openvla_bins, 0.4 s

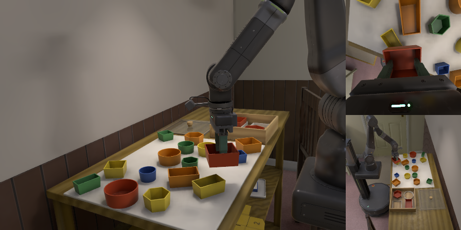R 143 107 797, 6 97 23, -1 -23 97, 59. Base. Camera 1243, -6 -97 -24

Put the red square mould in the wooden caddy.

164 109 194 130 146 132 142 128 128 128
